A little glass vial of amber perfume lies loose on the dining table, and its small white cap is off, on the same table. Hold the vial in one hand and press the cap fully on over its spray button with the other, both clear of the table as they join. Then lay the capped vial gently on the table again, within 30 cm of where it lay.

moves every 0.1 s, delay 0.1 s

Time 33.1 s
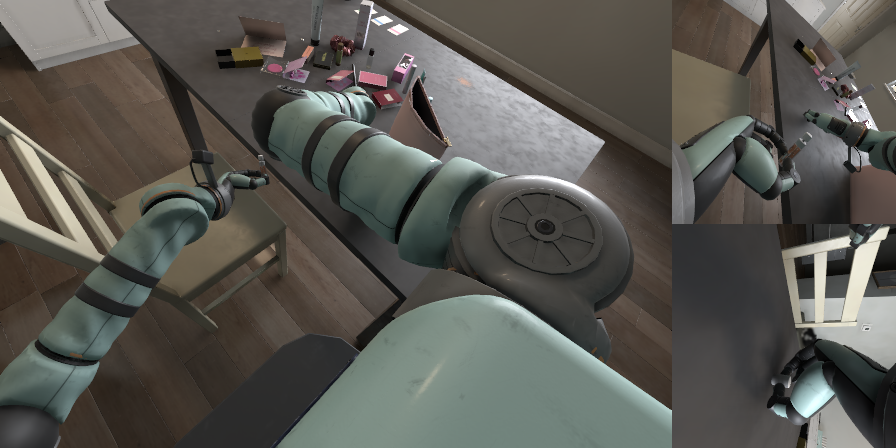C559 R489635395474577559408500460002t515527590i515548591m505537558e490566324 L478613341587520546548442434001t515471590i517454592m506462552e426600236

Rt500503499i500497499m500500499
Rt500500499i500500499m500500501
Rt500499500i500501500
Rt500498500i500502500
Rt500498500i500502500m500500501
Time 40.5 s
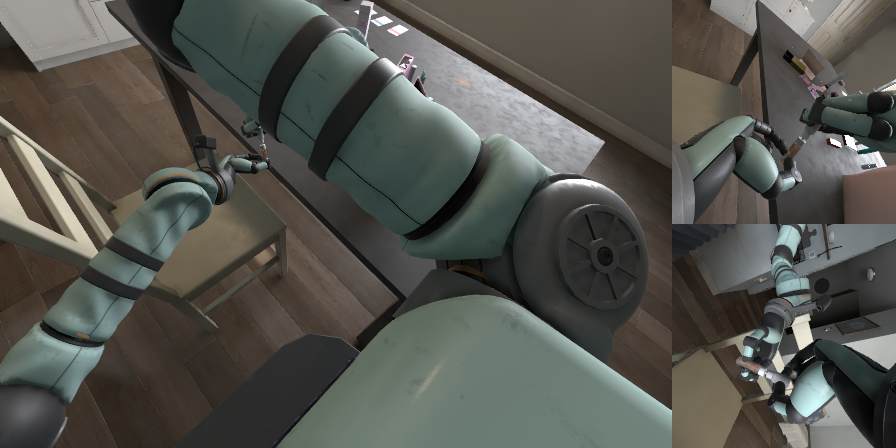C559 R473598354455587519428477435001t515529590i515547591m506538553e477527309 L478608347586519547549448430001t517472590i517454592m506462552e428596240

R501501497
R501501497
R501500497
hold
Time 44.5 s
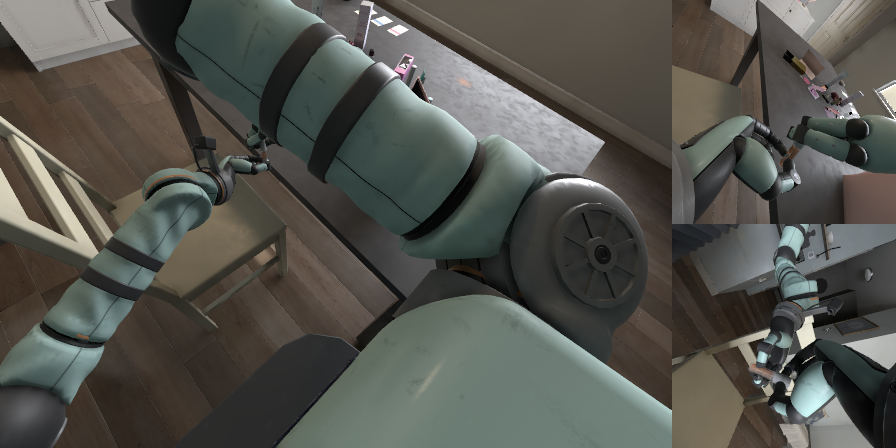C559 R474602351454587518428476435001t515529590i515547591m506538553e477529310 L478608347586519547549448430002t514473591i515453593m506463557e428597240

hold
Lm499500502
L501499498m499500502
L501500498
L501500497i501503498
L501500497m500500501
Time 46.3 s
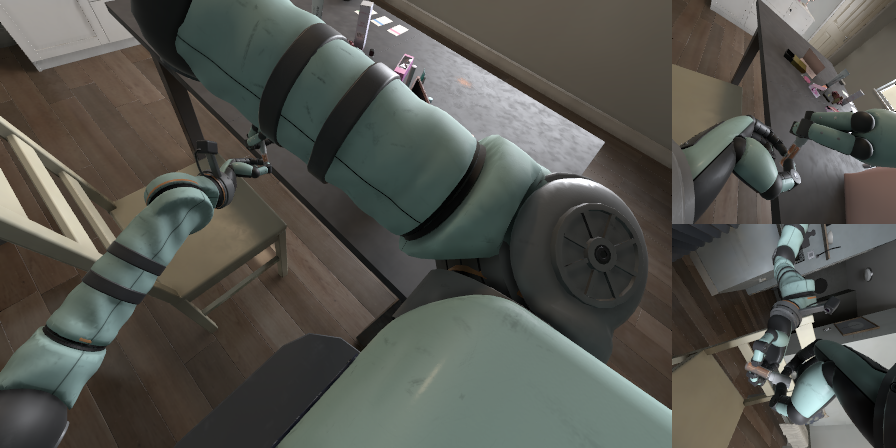C559 R474602351454587518428476435001t513529590i515547591m506538553e477529310 L479609346586519547549448430000t515472591i517454593m505463559e428597239

L501500497
L501502496t501487493i501513492m500500497
L502503495t501489494i501511493
L502504495
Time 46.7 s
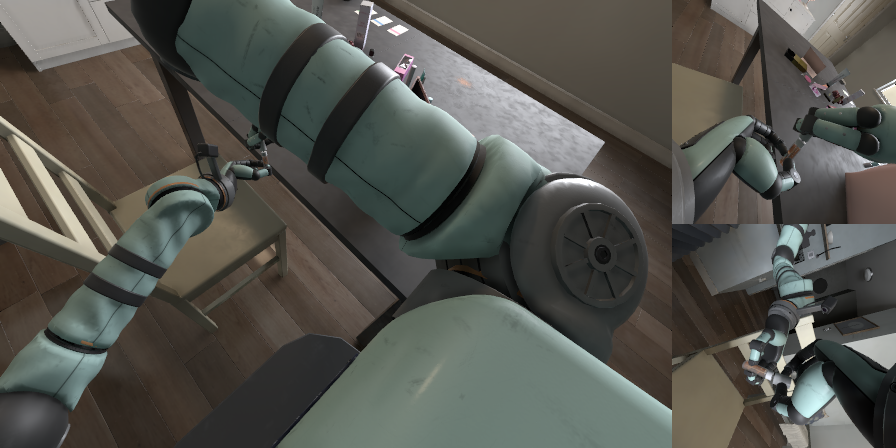C559 R474602351454587518428476435000t513530589i515547591m506538553e477529310 L479611345586519547549448430000t515471591i516454592m505463555e428599238

L502504495m500500498
L501503496m500499498
Lt501488494i501512493
Rt505519488i504481487 L500499498t502489495i501511494
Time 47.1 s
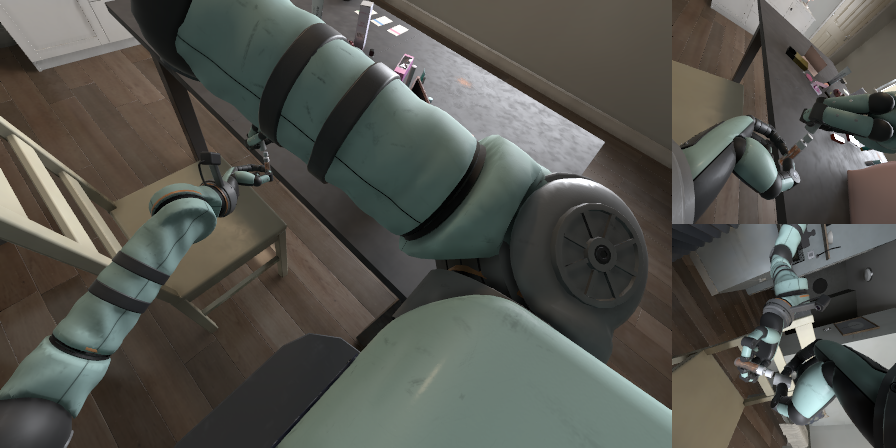C559 R474602351454587518428476435000t512530589i515547591m506538553e477529310 L479613344586519547549448430000t515471590i517454592m505463553e428600237

hold
hold
R501498498499500500500 L501498499501500500500
R502498498498501501500 L501498499502499499500
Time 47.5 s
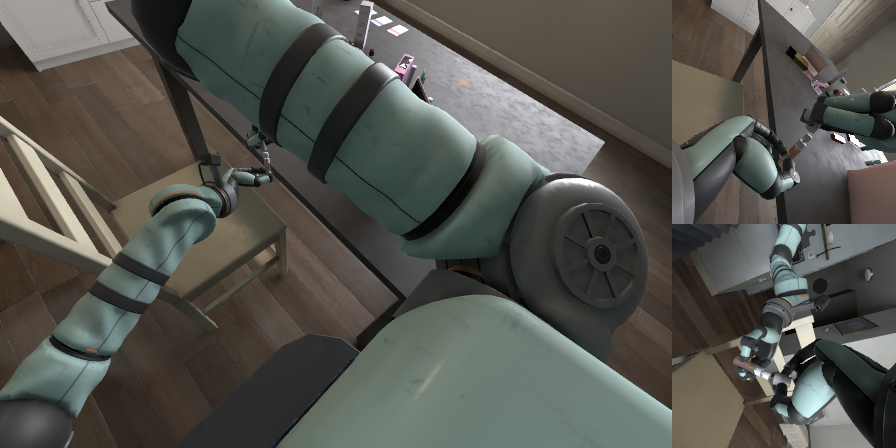C559 R474602351454587517428475435000t513529589i516547591m506538553e477529310 L480613344586519547549449430000t515471591i515454593m505462553e429600237

R502498498498502502500 L501499499503499498500
R503498497497502502500 L501499500503498497500
R503498497497501502500 L501499500503498498500
R502498497498501502500
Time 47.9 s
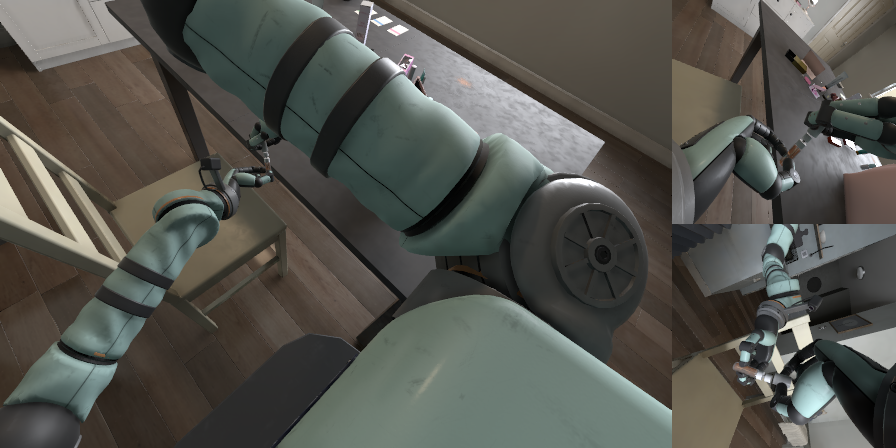C559 R475602350452587515427470438000t513529590i516547591m506538553e479528312 L480613344586514550549450429000t515471591i515454593m505462553e430602236

L501498499501500499500
R500498499t506520487
hold
hold
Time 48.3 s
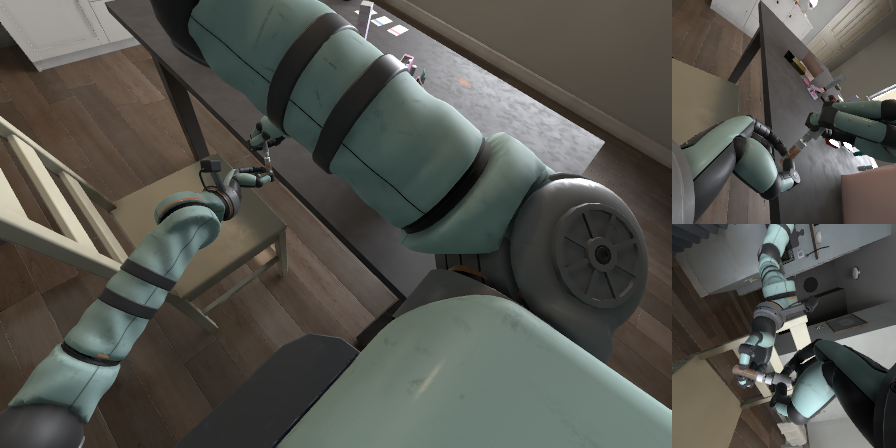C559 R475602350451586515427469439001t514529590i516547591m506538553e479528312 L480613344586513550549450429000t515471591i515454593m505462553e431602236

hold
R500498499500500501500
R500499500500501502500
R501499500499502502500
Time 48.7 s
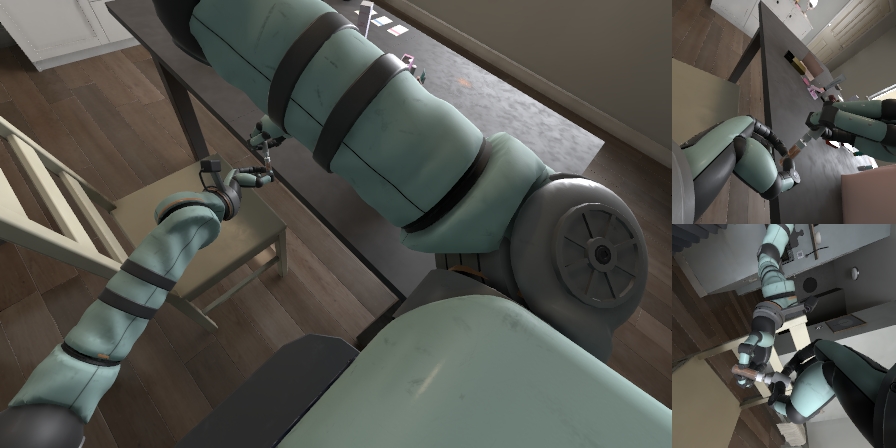C559 R475602350450585515427468440001t516529590i516547591m506538553e479528313 L480613344586513550549450429000t515471591i515454593m505462553e431602236

R501499500499501502500
R500499500500501503500
R500499500
R500499500500501501500
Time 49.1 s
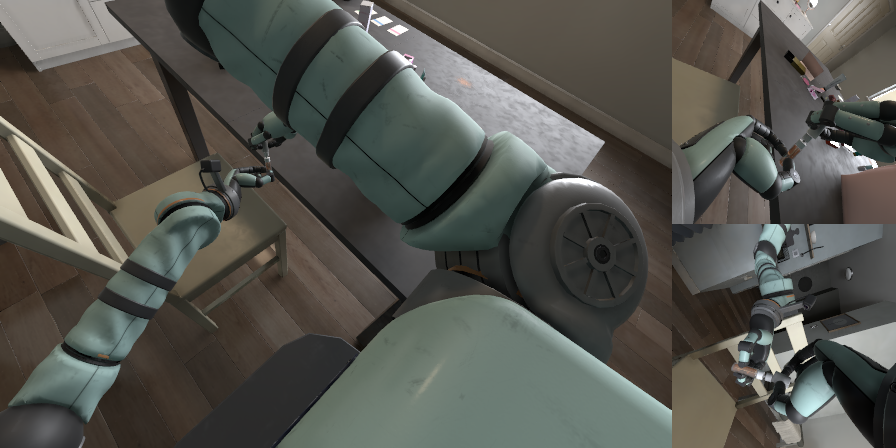C559 R475603351448584515427465441001t516529589i516547592m506538553e481528315 L480613344586513550549450429000t515471591i515454593m505462553e431602236

R500499499
hold
hold
R500498498502500500500t502519488i504481486 L500498498
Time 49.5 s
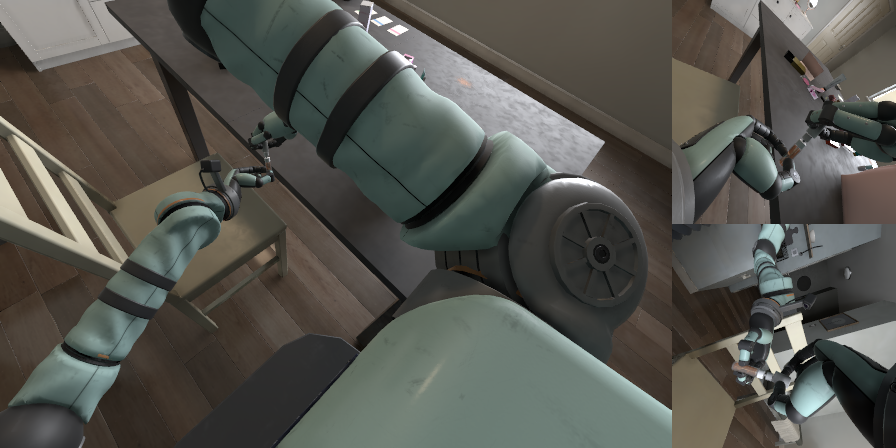C559 R475603351447584515427465442001t516529589i516547592m506538553e481528315 L480613344586513550549450429000t515471591i515454593m505462553e431602236

R500498499503499499500
R500498499504498499500
R500498499505498500500
R500498499505499500500
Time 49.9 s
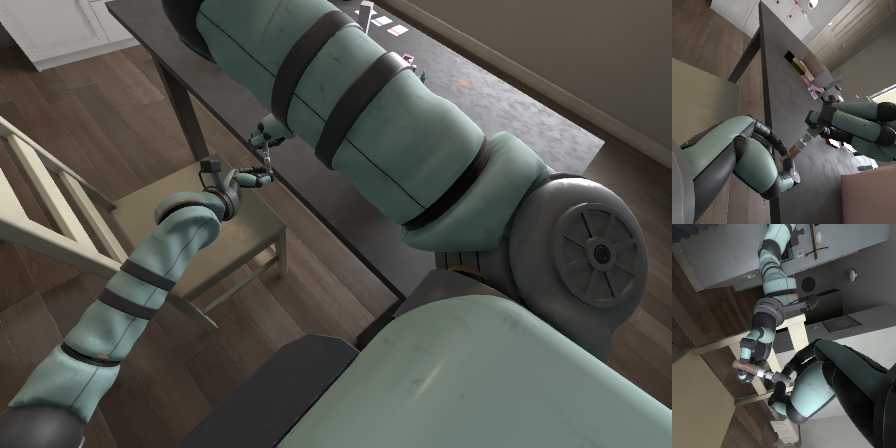C559 R475603351448583519428469438001t515529589i516547591m506538553e480528314 L480613344586513550549450429000t515471591i515454593m505462553e431602236

R500499499505499499500
R500499499505499499500
R500498499504499499500
hold
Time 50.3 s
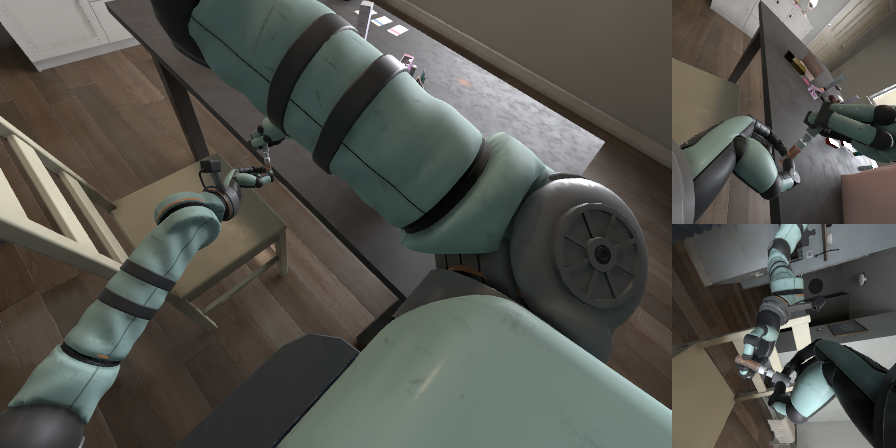C559 R475603351448582524429474435001t515529589i516547591m506538553e479528312 L480613344586513550549450429000t515471591i515454593m505462553e431602236

hold
hold
R500498498
R500498497501499499500
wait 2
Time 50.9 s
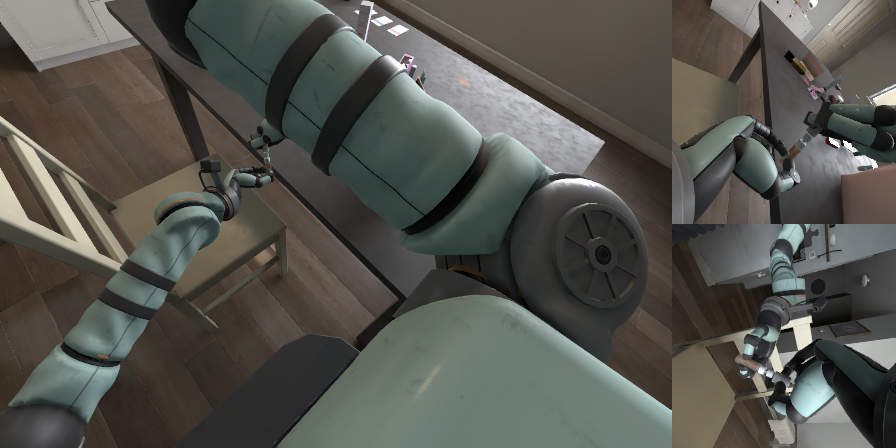C559 R475603351449583524429475434001t515529589i516547591m506538553e478528311 L480613344586513550549450429000t515471591i515454593m505462553e430602235

R500498498
R501499498
R501501497
R501501497
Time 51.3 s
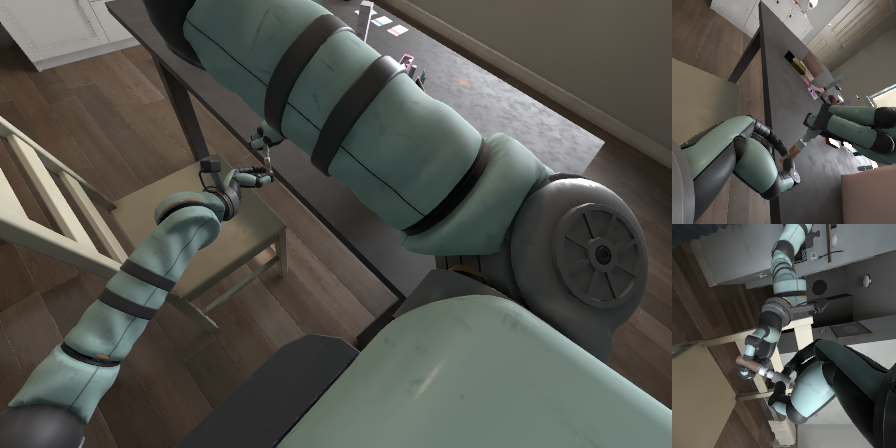C559 R475603351449583524429475434001t515529589i516547591m506538553e478528312 L480613344586513550549450429000t515471591i515454593m505462553e431602236

R501501497
R501501497
hold
hold
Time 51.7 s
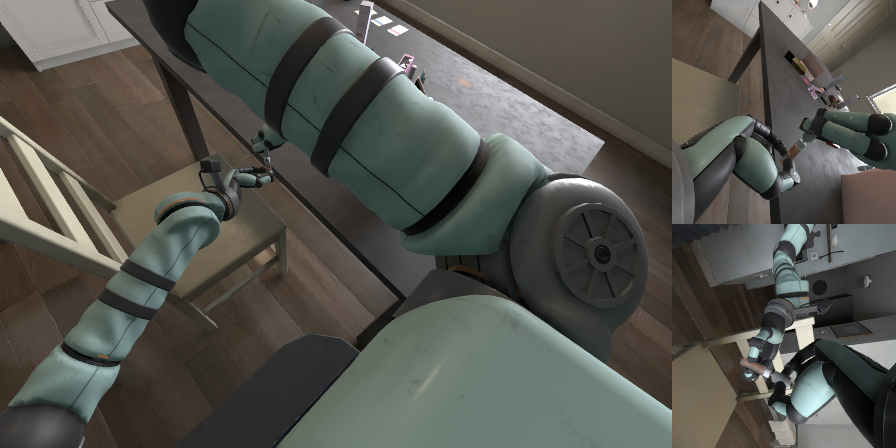C559 R475604350449583524429475434001t515529589i516547591m506538553e478529312 L480613344586513550549450429000t515471591i515454593m505462553e431602236

hold
R500498498500500499500
R499499498
R499500498500499499500
R500501497499499499500
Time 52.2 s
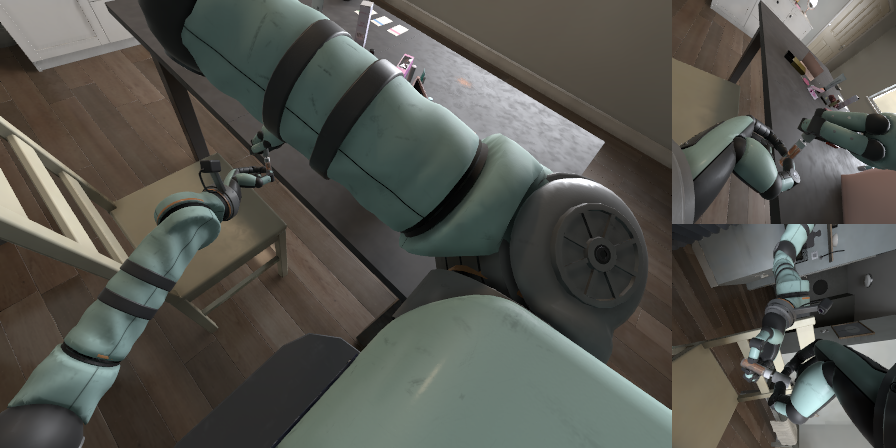C559 R475605350450583524429476434001t515529589i516547591m506538553e477529311 L480613344586513550549450429000t515471591i515454593m505462553e431602236

R501502497
R502503496
R502504496
R502504495
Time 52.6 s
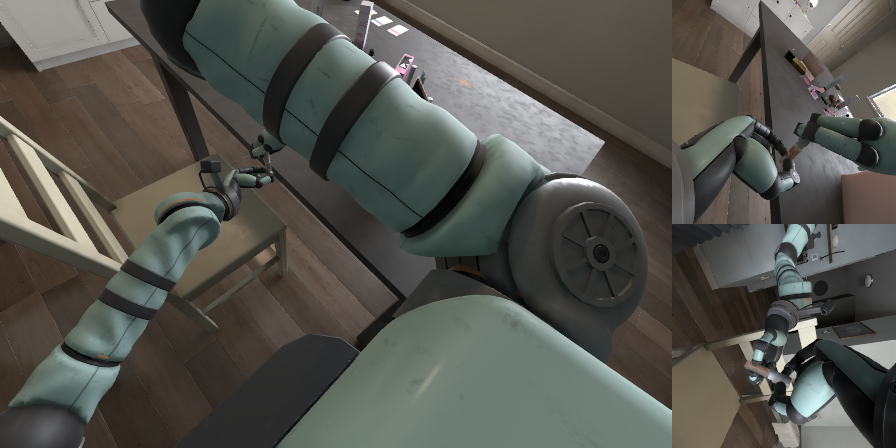C559 R476607349450584523429476434001t515529589i516547591m506538553e477530311 L480613344586513550549450429000t515471591i515454593m505462553e431602235

R501504495
R501505495 Lt503488493i503512492
R502505495 Lt503486492i503514490
R502506495 Lt504484491i504516489
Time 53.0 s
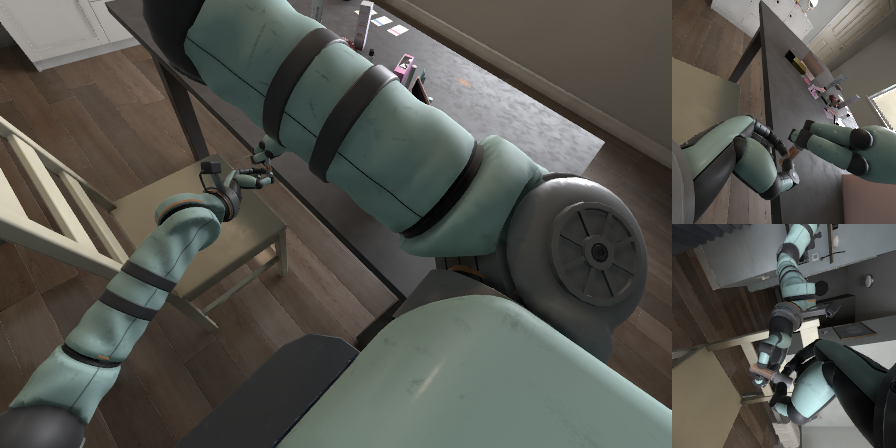C559 R476608347450584523429476434000t513530589i515548591m506538553e477531311 L480614344586513550549450429000t513471591i515454593m505462553e431603235

R502506495 Lt505482489i504517487
R502505496t506519490i505481485 Lt506480487i505519485
Lt506479486i505520483
hold
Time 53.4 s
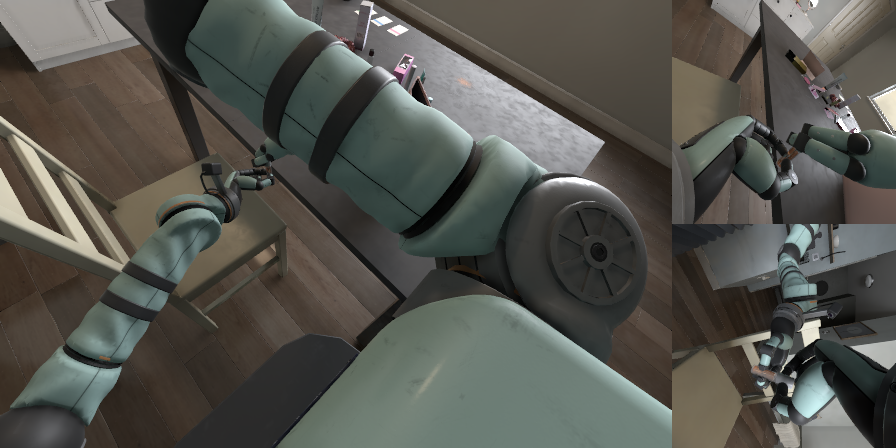C559 R476609347450584523429476434000t513530589i516547591m506538553e477532312 L480614344586513550549450429000t512470590i515454593m505462553e431603235

hold
R500501498
R500499499
R500498500i504482487
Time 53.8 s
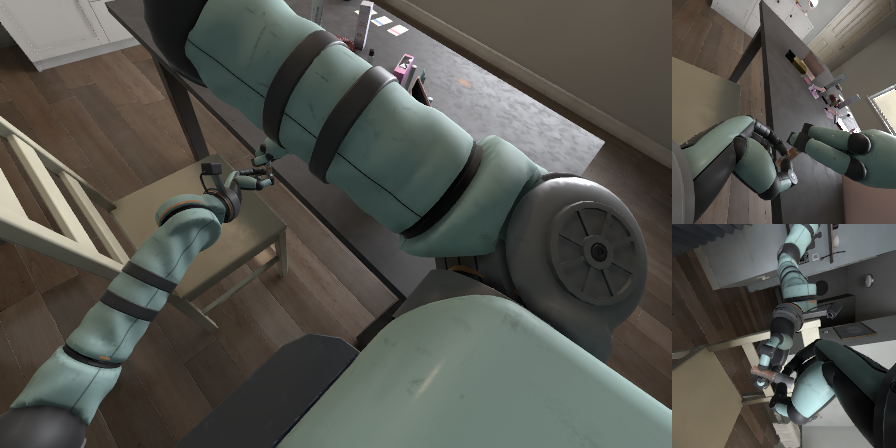C559 R476609347450584523429476434001t514529589i516547590m506538553e477531311 L480614344586513550549450429000t512470590i515454593m505462553e431603235

R500497500
R500498500
hold
hold
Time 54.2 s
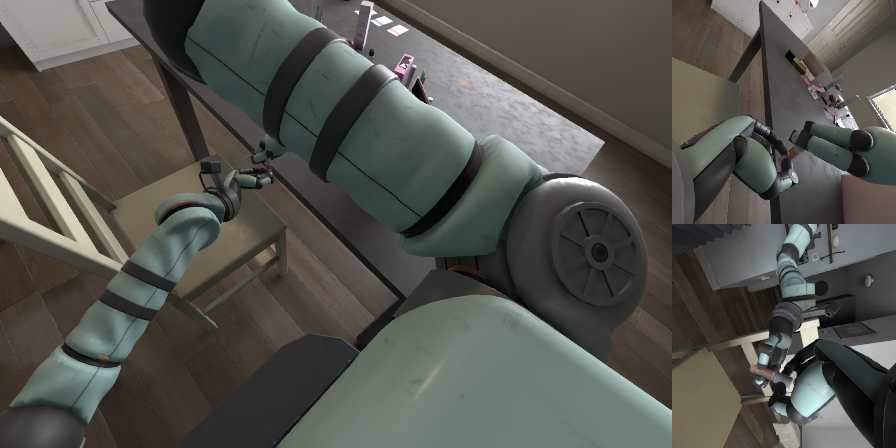C559 R476608348450584523429476434001t515529589i516547590m506538553e477531311 L480613344586512550549450429000t513470590i515454593m505462553e431603235

Lt506481488i505519485
Lt506485491i504516489m500499499
Lt506489494i503512492
L500497499t505493497i502509495
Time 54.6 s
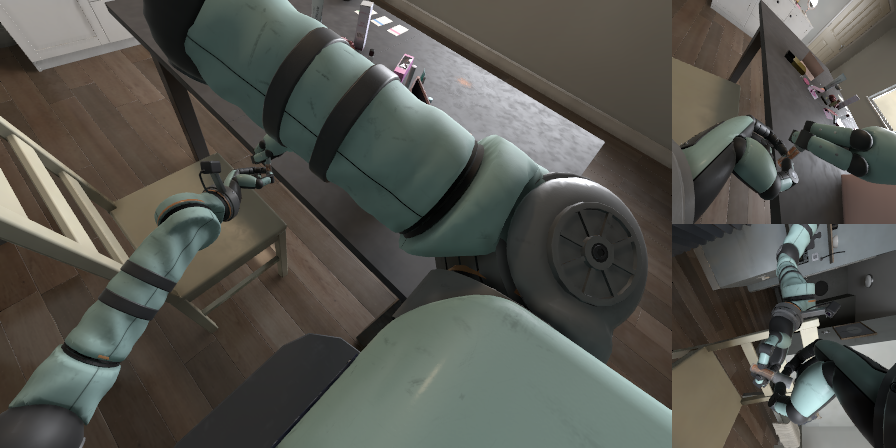C559 R476608348450584523429476434001t515529589i516547590m506538553e477531312 L480613344586512550549450429000t514471590i515454593m505462552e431603235

Lt504495497i502507496
Lt503496498i501506497
Lt502497498i500505497m500501501
Lt501497499i499504498m500501502
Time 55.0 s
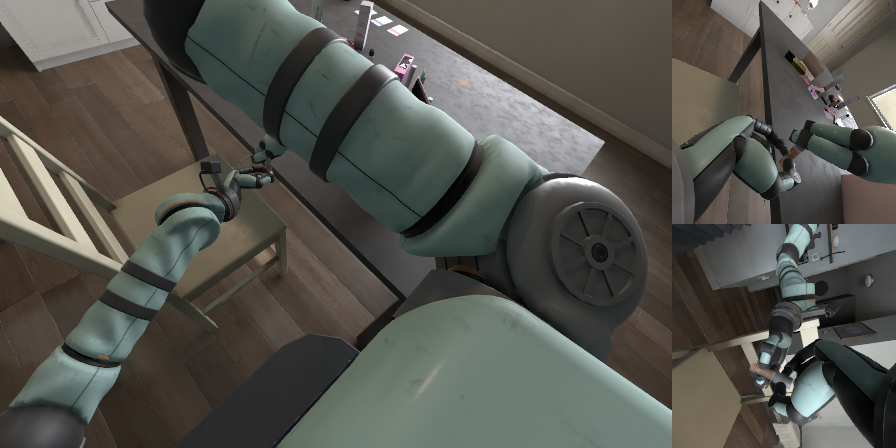C559 R476608348450584523429476434001t514529589i516547590m506538553e477531311 L480613344586512550549450429002t515472591i516454593m505462552e431603235

Lt501497499m500501503
Lt500497499i500503498m500501504
Lm500501504
Lt501498499
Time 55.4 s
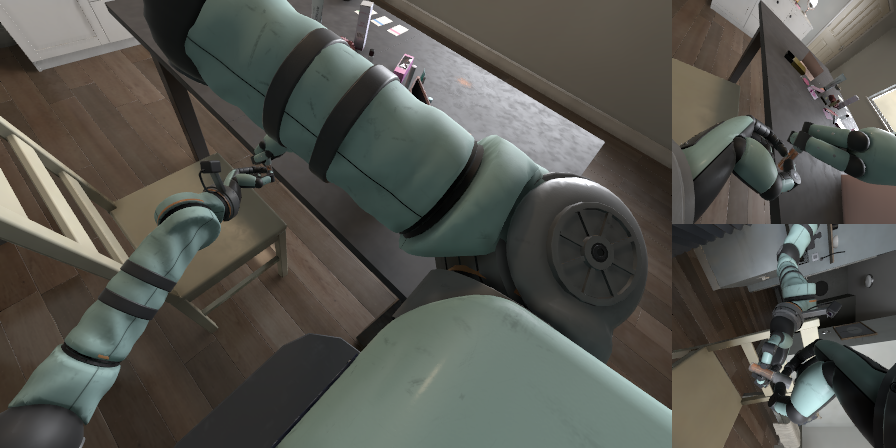C559 R476608348450584523429476434001t515529590i516547590m506538553e477531312 L480613344586512550549450429001t514472591i515453593m505463556e431602235

Lt501498499m500500503
L500499498
Li501503499
L501500498m500500502
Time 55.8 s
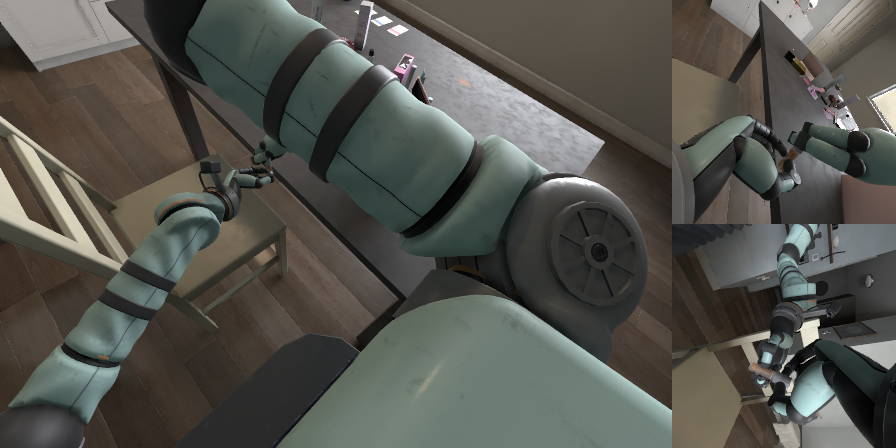C559 R476608348450584523429476434001t515529590i516547590m506538553e477531312 L480613344586512550549450429002t515473591i515454593m505464559e431603235

L501500498
L501500498
L501500497
hold
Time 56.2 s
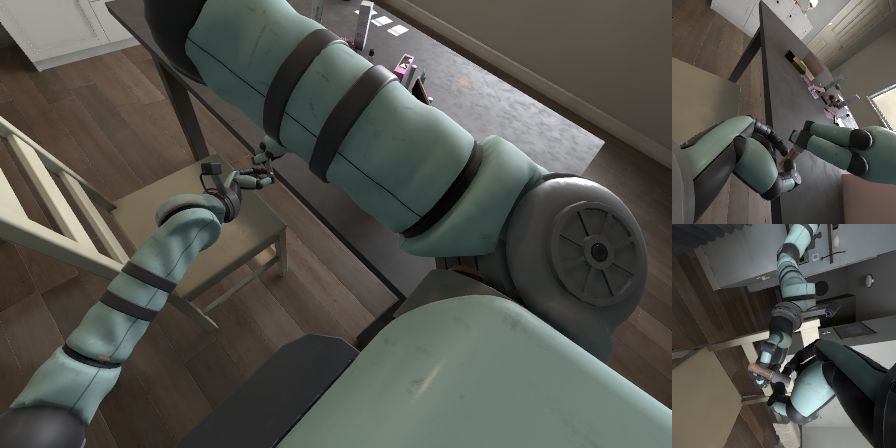C559 R476609348450584523429476434001t516529590i516547590m506538553e477531312 L480614344586513550549450429002t515473591i516454593m505464560e431603235

hold
hold
Rt503520488
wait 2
L500500498
hold
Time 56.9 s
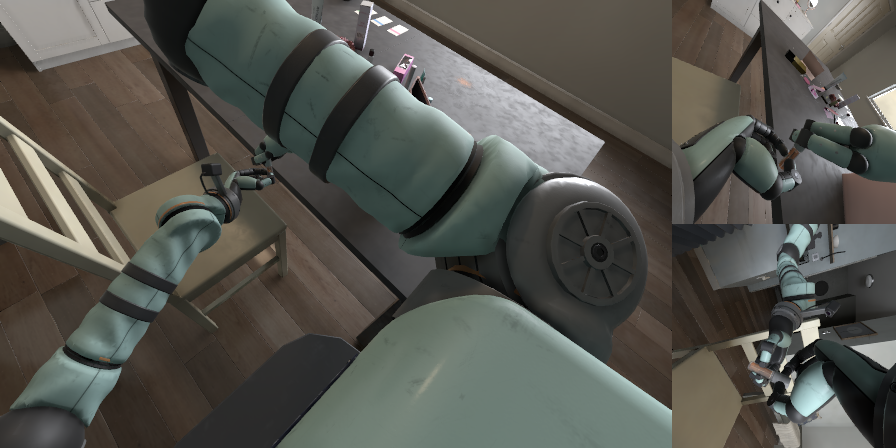C559 R476609348450584523429476434001t516529590i516547591m506538553e477531312 L480614344586513550549450429002t516473591i516454593m505464560e431603235

L501500498
L501499498
hold
hold
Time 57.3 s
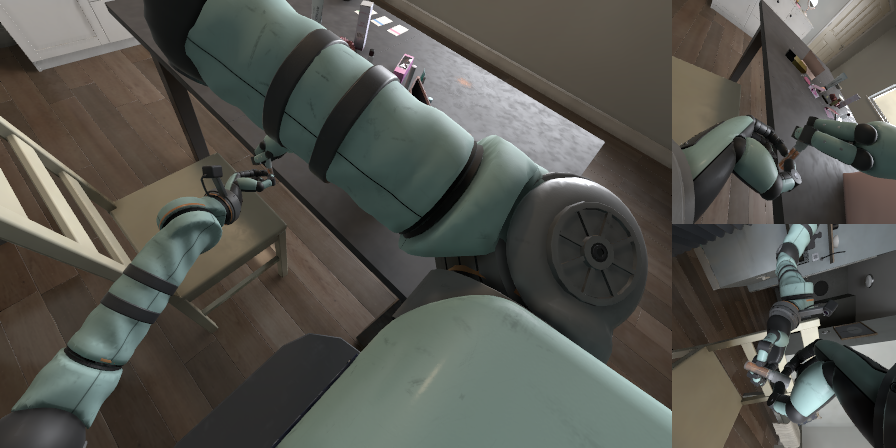C559 R476608348450584523429476434001t516529590i516547591m506538553e477531312 L480615343586513550549450429001t515473591i516454593m505464560e431603235

hold
L500499498
L501501497
L501502496
L502503496
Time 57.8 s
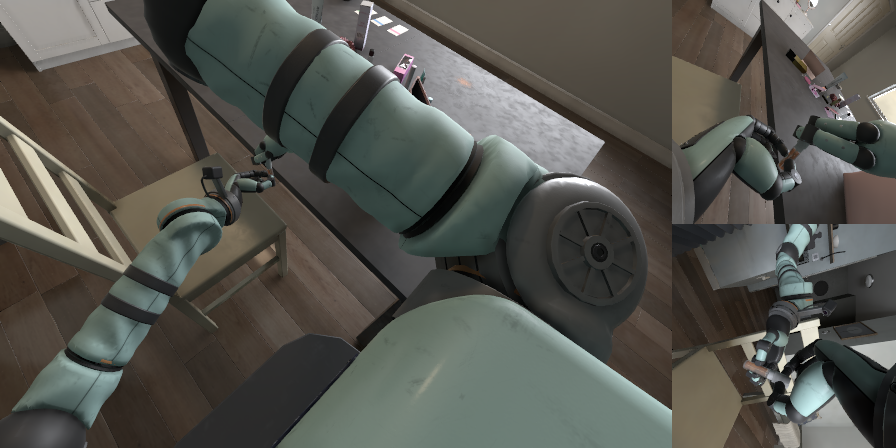C559 R476608348450584523429476434001t516529590i516547591m506538553e477531312 L481616343586513550549450429001t515473591i516454593m505464560e431604234

L502504496
L501504495
L501503496
L501501497
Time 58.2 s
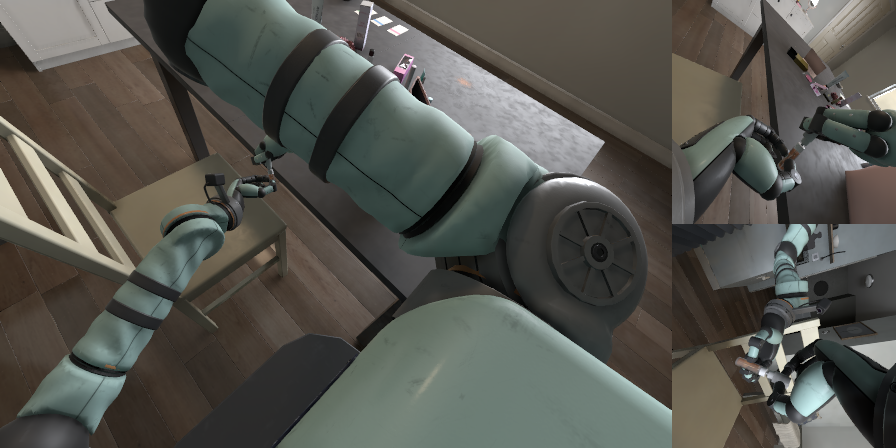C559 R476608348450584523429476434001t516529590i516547591m506538553e477531312 L481618342586513550549450429001t515473591i516454593m505464560e432605233

hold
hold
Lt500497499i500503498
Lt500494497i500506496
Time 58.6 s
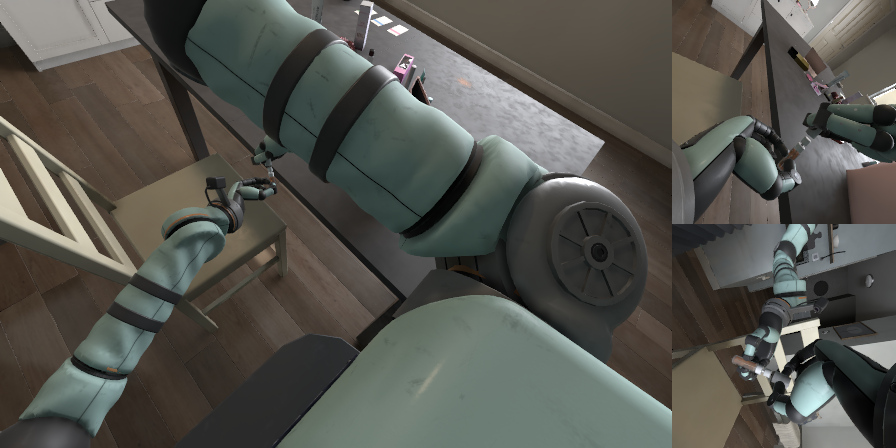C559 R476608348450584523429476434001t516529590i516547591m506538553e477531312 L481619341586513550549450429001t515473591i516454593m505464560e432606232

Lt501490495i502509494m500500498
Lt501488494i502511493m500500497
hold
Lm500500497
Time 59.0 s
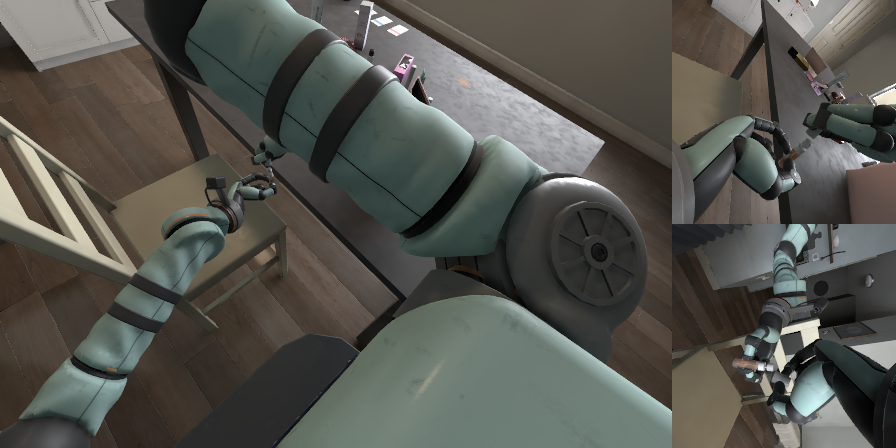C559 R476608348450584523429476434001t516529590i516547591m506538553e477531312 L481619341586513550549450429000t515472590i519454592m505464558e432606232

hold
Li500511493m500500497
hold
Rt502520487i504482488
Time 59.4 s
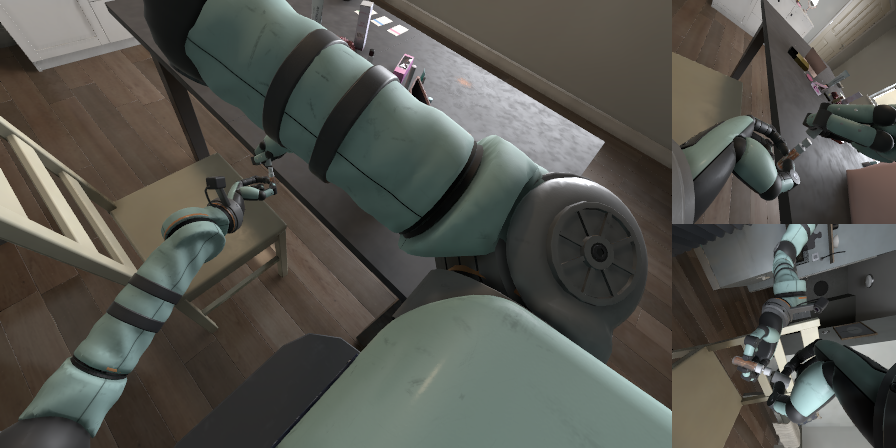C559 R476608348450584523429476434001t516529590i516547591m506538553e477531312 L481619341586513550549450429001t514472591i516454593m505464555e432606232

Lt503488494m500499498
hold
hold
hold
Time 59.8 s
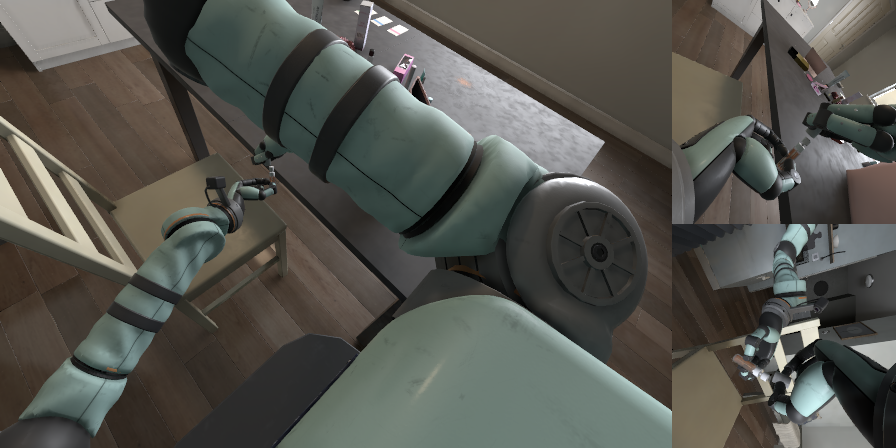C559 R476608348450584523429476434001t515529590i515547591m506538553e477531312 L481619341586513550549450429002t515472591i515454593m505463553e432606232

hold
hold
hold
R501499499499500500500 L500499499502499500500
R503500500497501500500 L500499500504499500500
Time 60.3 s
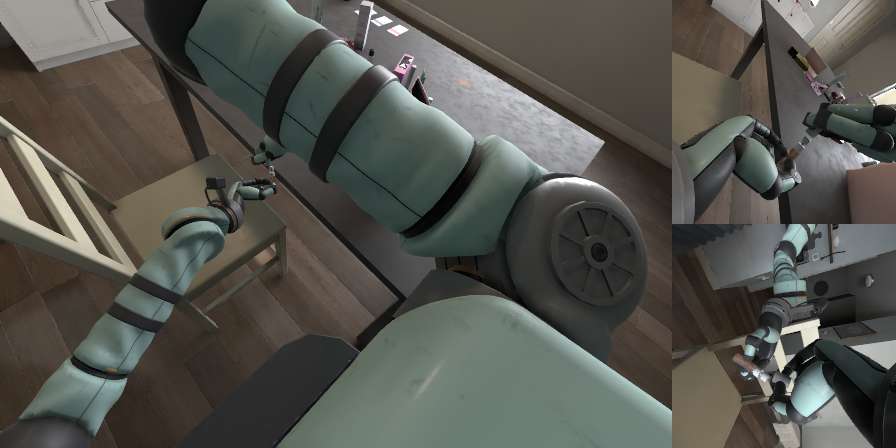C559 R476609348450584522429475434001t515529590i515548591m506538553e478531312 L481619341585512551549451428002t516472591i515454593m505463553e432606232

R503501501495501500500 L501499500505499499500
R503501501496501501500 L501499499505499499500
R502500500498501501500 L501499499
hold
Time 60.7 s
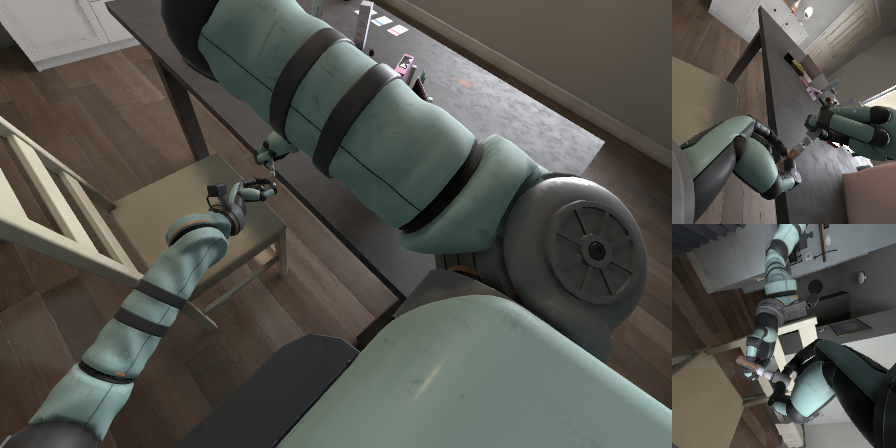C559 R477610348450585518428471437001t515529590i515548591m506538553e479532315 L481619342585508552550455426001t516472591i515454592m505463553e434607231

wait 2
R500498499
hold
R501498499500501501500
R502498499500502502500
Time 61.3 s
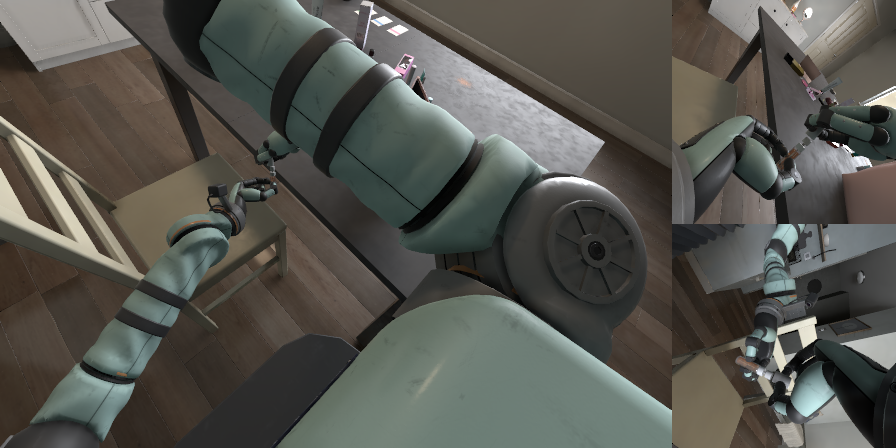C559 R477610349450585518428471437001t515529590i515548591m506538553e480532315 L481619342585508552550455426001t516472591i515454592m505463553e434607231

R502499499500502503500
R502499500500502503500e500506502
R501499499
hold
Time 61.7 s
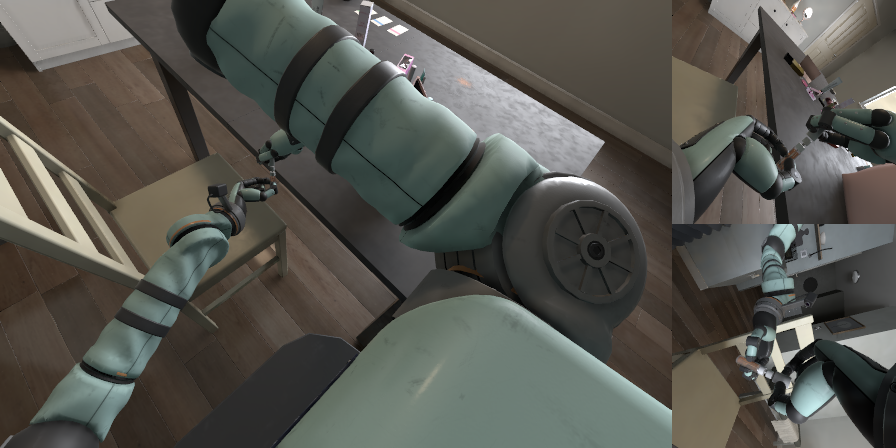C559 R478610349447583520428468439001t515529590i515548591m506538553e480533316 L482619342585508552550455426001t516472591i515454592m505463553e434607231

R500499497
R501500497
hold
hold
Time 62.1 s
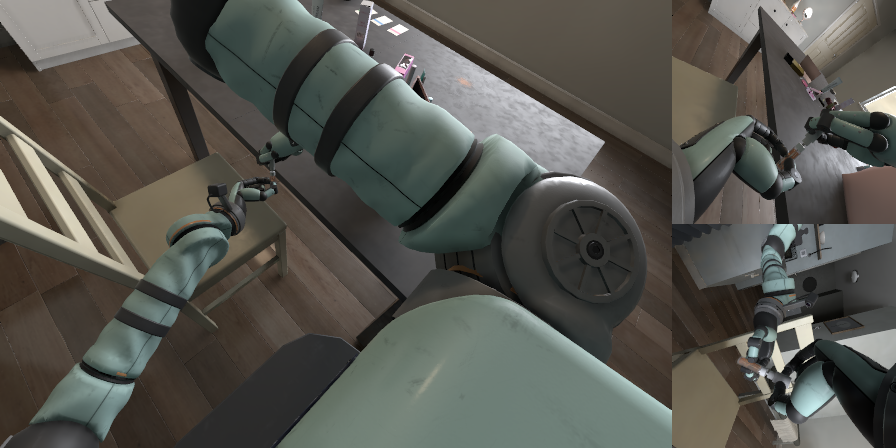C559 R478610348447583520428468439001t515529590i515548591m506538553e480533316 L482619342585508552550455426001t516472591i515454592m505463553e434607231

hold
R500498499500500501500e499506500
R501498499500501502500e499507500
R501498499500502502500e500506501
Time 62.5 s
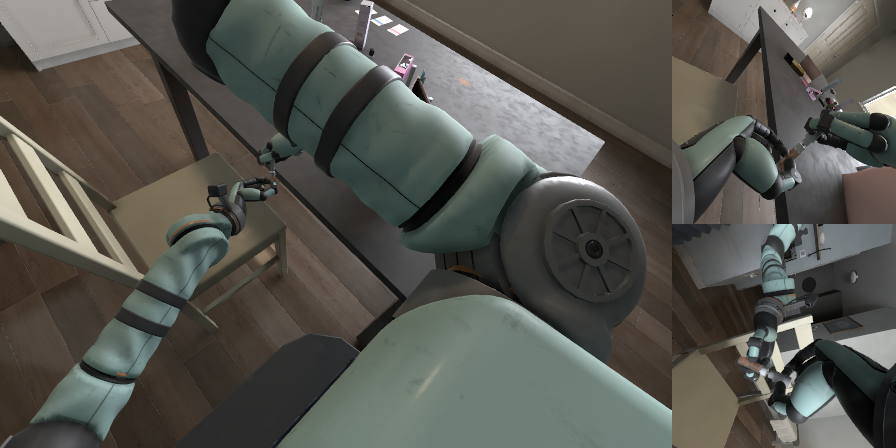C559 R478610348446582520428467440001t515529590i515548591m506538553e480534316 L481619342585508552550455426001t516472591i515454592m505463553e434607231

R501499499500502503500e500506501
hold
R500499498
R500501496
